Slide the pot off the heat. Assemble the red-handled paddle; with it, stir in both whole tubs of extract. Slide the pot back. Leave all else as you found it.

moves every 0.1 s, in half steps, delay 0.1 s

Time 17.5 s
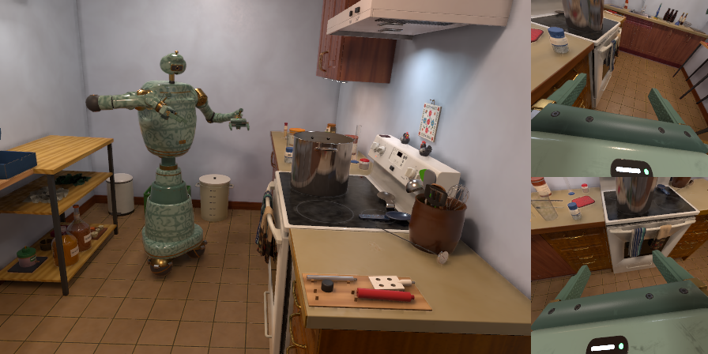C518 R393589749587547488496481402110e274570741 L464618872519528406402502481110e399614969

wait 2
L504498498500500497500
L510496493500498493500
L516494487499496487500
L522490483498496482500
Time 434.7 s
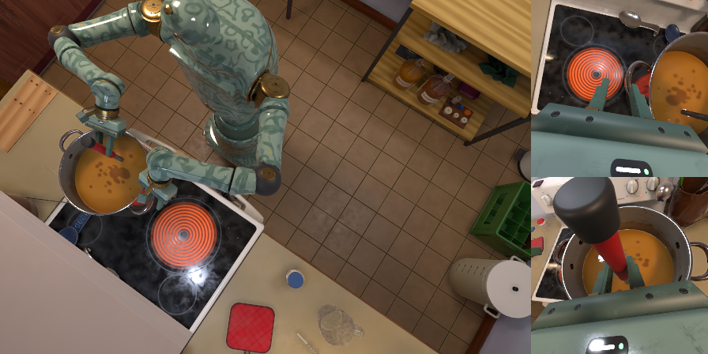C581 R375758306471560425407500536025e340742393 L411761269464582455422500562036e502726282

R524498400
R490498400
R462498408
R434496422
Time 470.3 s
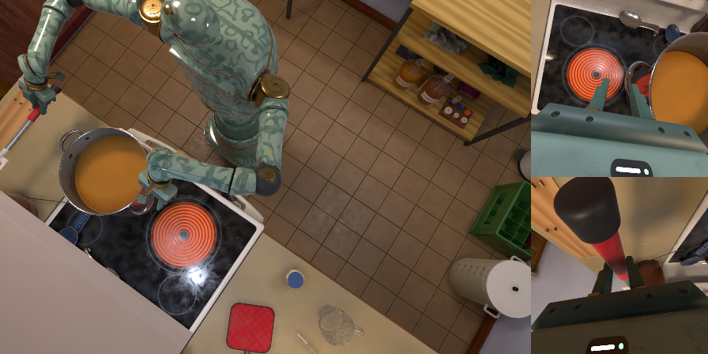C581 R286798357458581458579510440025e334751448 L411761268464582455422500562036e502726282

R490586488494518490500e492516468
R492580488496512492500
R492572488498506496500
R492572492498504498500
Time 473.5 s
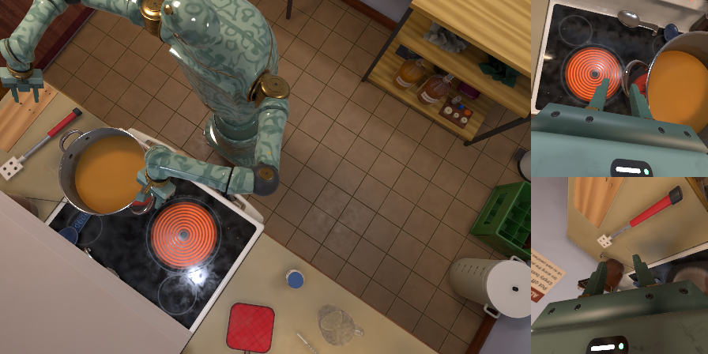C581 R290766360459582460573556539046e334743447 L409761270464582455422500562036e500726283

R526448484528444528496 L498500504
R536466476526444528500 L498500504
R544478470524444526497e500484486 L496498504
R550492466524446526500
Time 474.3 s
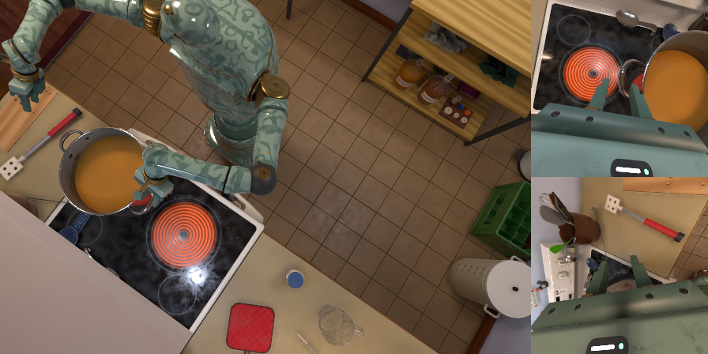C581 R309758347460581457494544589039e333738438 L408761271464582455422500562036e499726283

R558506462524446524497 L500498504
R560506460524446524500
R560504460524444526500 L498498502
R556504462522446524500
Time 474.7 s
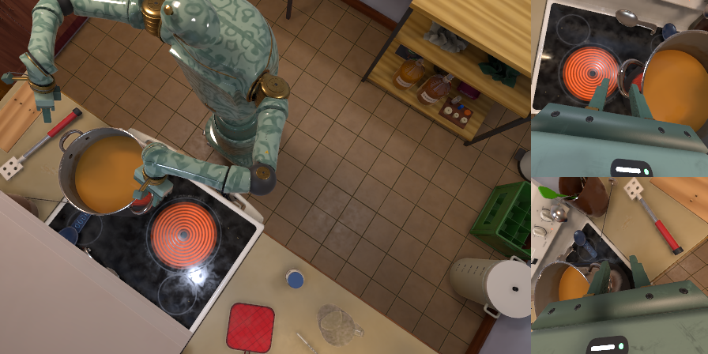C581 R323760337462581456445519581036e332737429 L407761271464582455422500562036e498726283

R552506464520452522500 L500500502
R538504474516464516500
R524500486510478510500
R512500494504490504500
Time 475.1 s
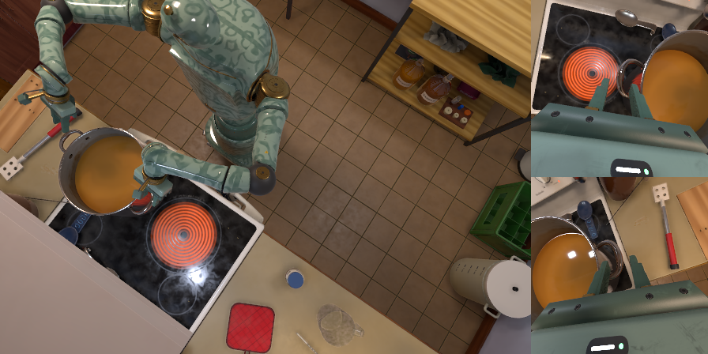C581 R332761331464582455422501563036e333736423 L407761271464582455422500562036e498726283

hold
hold
hold
hold
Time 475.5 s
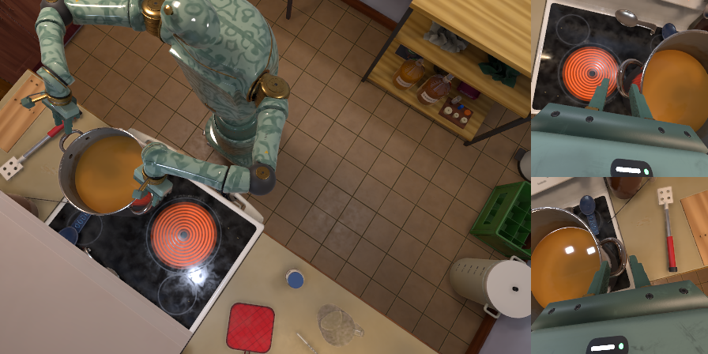C581 R333761331465582455422500562036e333736422 L407761271464582455422500562036e498726283

hold
R500504498 L498504498
R496512496 L494510496
R490522490 L490520490
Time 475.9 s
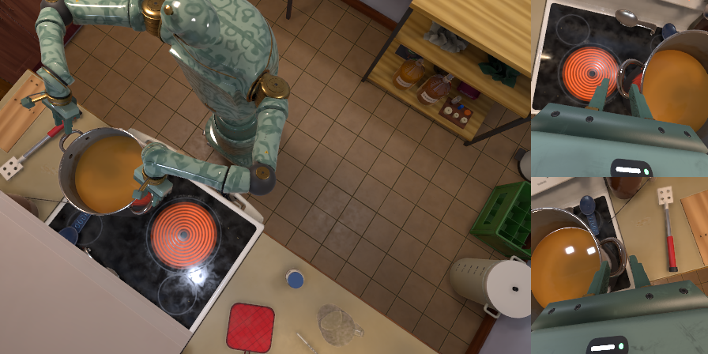C581 R332762330465582455422500562036e332737422 L407762271464582455422500562036e497727283

R486530486 L486530486
R484536482 L484536482
R484538482 L484538482
R484538484e500512490 L484534482
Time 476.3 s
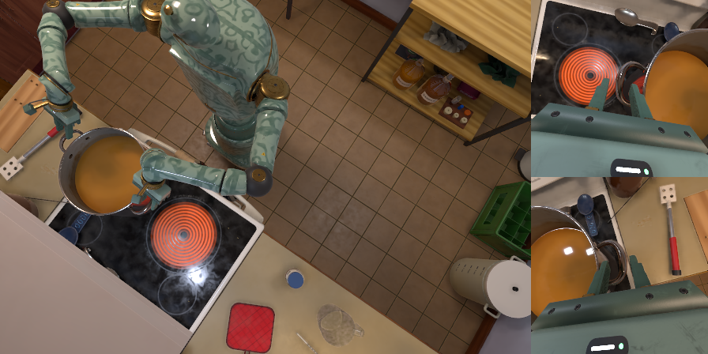C581 R329769327465582455422500562036e332741420 L404769268464582455422500562036e495731282

R484534486 L484532484
R490524490 L488522490
R496516494 L494514494
R498504496
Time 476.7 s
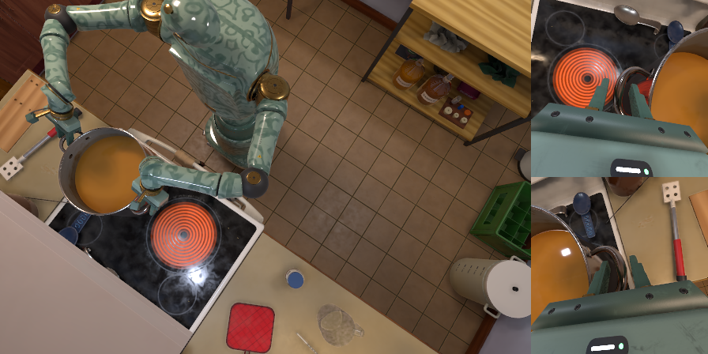C581 R326776324465582455422501562036e332743418 L400775264464582455422500562036e493734282

hold
hold
R500498502500500502465 L500498502500500500464
hold
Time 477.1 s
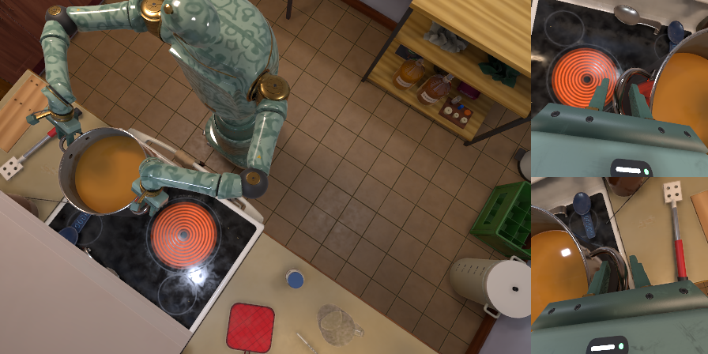C581 R326776323464582455422500562036e332743418 L400775264464582455422500562036e492734282

hold
hold
L502500500500498500500
hold
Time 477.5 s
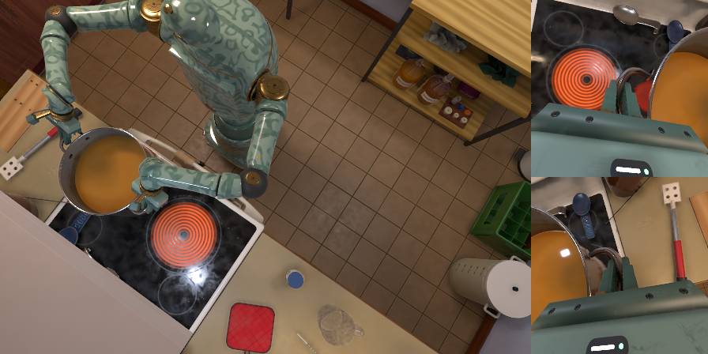C581 R326776324464582455422500562011e332743418 L400775264464582455422500563011e492734282

hold
hold
hold
L504500498
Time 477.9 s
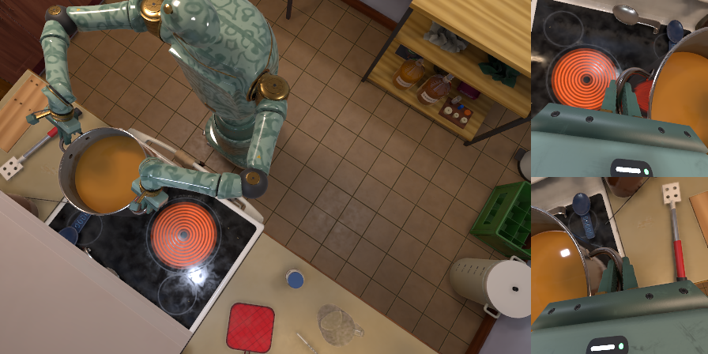C581 R326776324464582455422500562012e332743418 L400775264464582455422500563011e493734282

hold
L504502498
hold
hold
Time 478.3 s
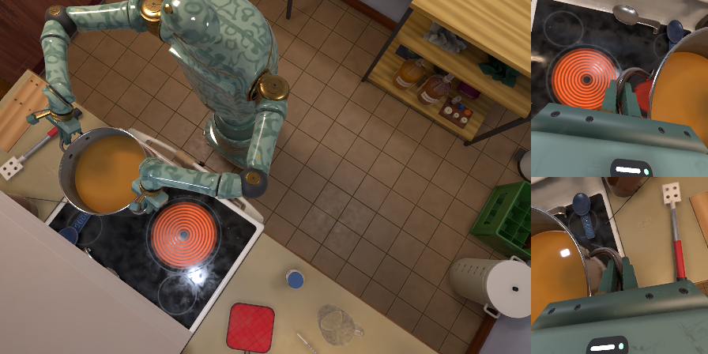C581 R326776324464582455422500562012e332743418 L400775264464582455422500563011e493734282

R508500494 L510502492
R514500488 L514502486
R520500484 L520502480
R524500480 L524502476
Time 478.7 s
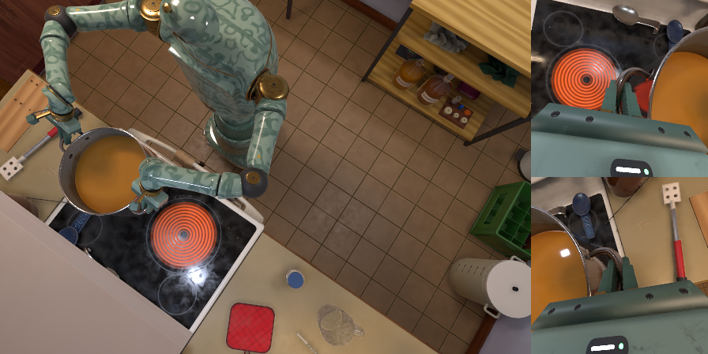C581 R326776324464582455422500563012e332743417 L400775264464582456423500563011e494735281

R530500474 L528502470
R534500468 L534502464
R542500462 L540502458
R546498458 L544502452
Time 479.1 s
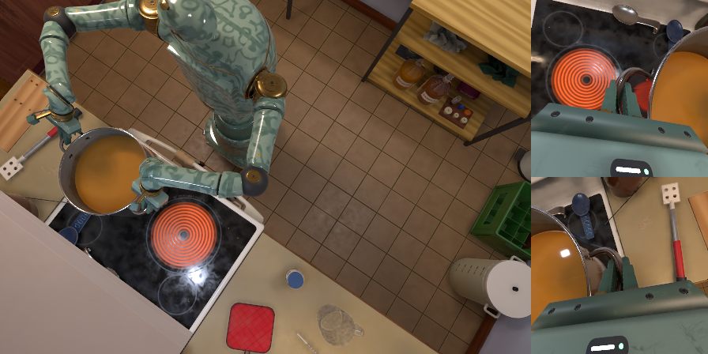C581 R326776323463582456422499563012e333743415 L400775264463582456423500564012e496736281

R552498452 L550500446
R556498448 L554500442
R554498444 L550498438
R548496442498500498500 L546498436
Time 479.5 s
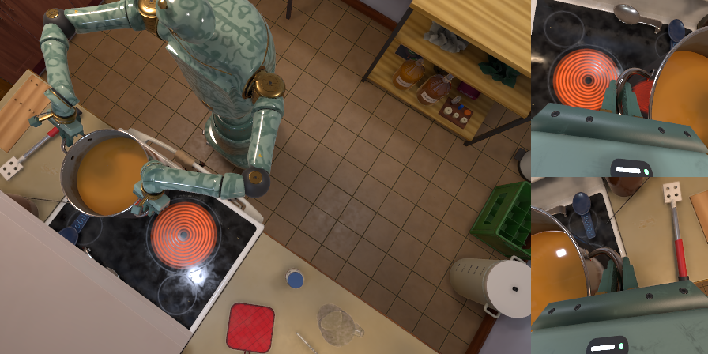C581 R328776322463582457423499564012e332742412 L401776261464582457423500564012e496736279

R548496440 L546498434
R548494438 L546496432
R548494440 L544496432
R546496438 L544494432
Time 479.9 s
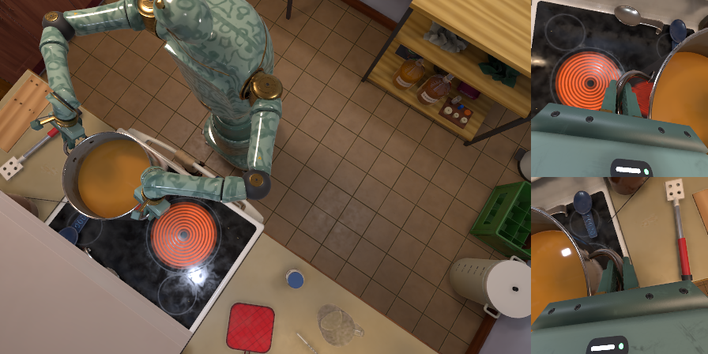C581 R330777319463583458424499565013e333741408 L402776257463583459425500567012e497737277

R544494436 L544494430
R548492442 L546490432
R556492444 L554488434
R558492446 L556484438
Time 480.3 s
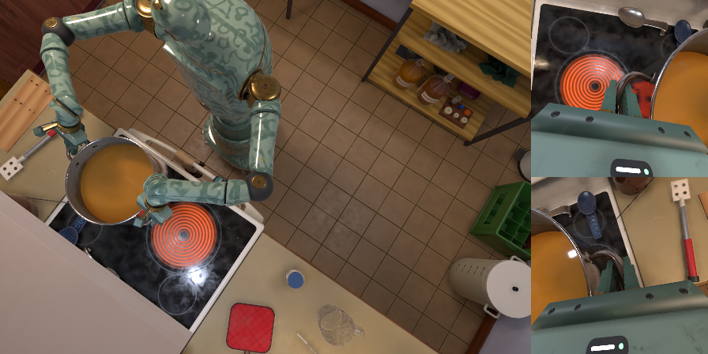C581 R334777312463583457423499564014e335741402 L406778251464583458425501566012e502738277

R560490448 L558484440
R566490452 L564482444
R570492454 L568484448
R572492458 L568486450
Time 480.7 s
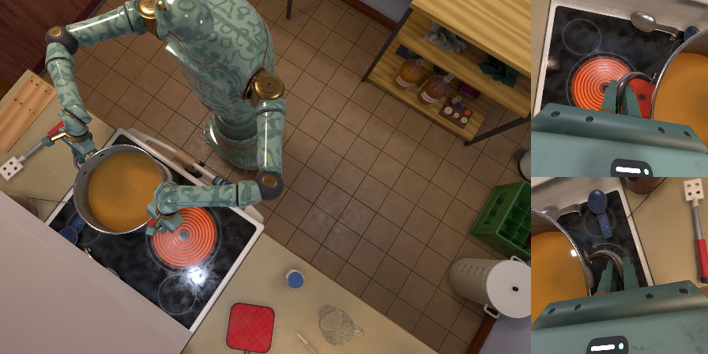C581 R342777305464582456422499562013e341741394 L416777246465582456422501563012e512739280

R568490460 L564486452
R560490460 L558486452
R556488458 L554484454
R558488454 L556486450
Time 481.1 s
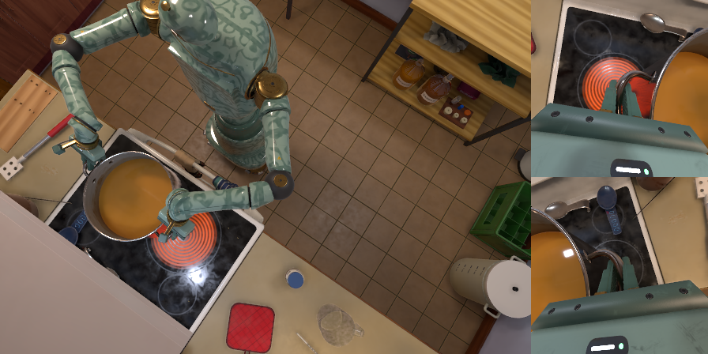C581 R348777301464582456422499562012e343740389 L422777241465583456422501563012e515740280

R560488450 L558490444
R562488450 L558490442
R558488454 L554486446
R558488454 L556484448
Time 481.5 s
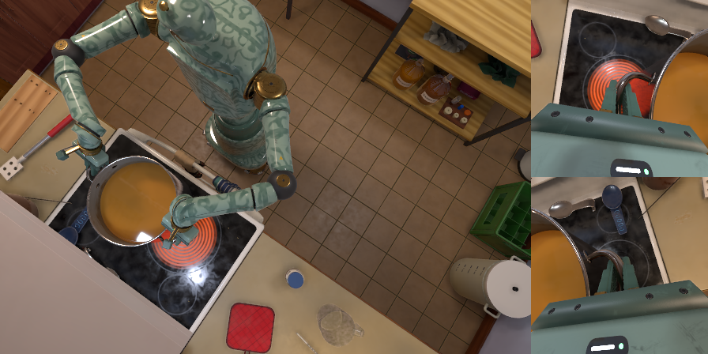C581 R352777295464583456422499562013e346740384 L426778236466583457422501563012e517740280

R558488452 L556482446
R562488452 L558482446
R562488454 L560482446
R560486456 L556480448
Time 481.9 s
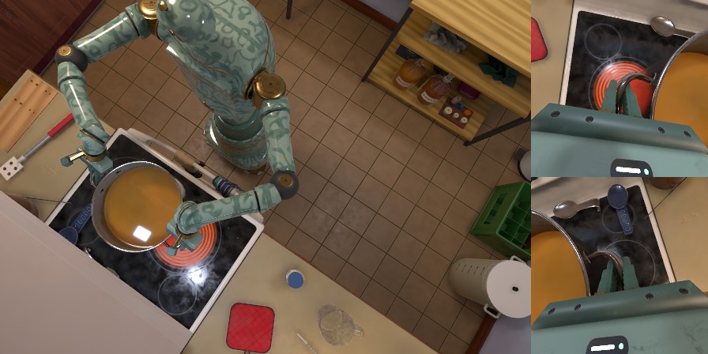C581 R356778290465583456421499562013e350740379 L430778231466583457422501563012e520741280

R558486458 L556478450
R558486456 L556478450
R558486458 L556478452
R558486460 L556478452
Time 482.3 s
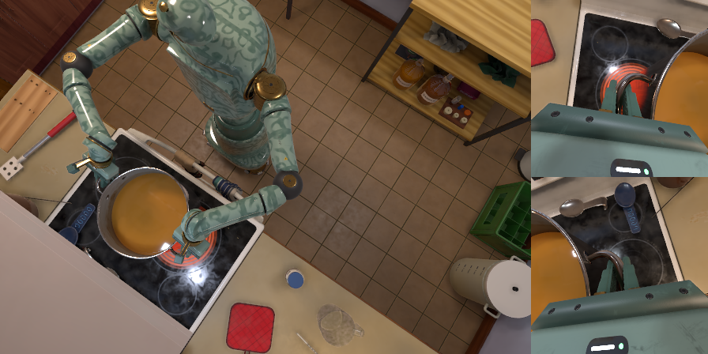C581 R361778285465583456421499561014e354740374 L435778226466584457422501563012e522742280

R558486460 L556476452
R560484458 L558476450
R560484458 L558476450
R558486458 L556476450
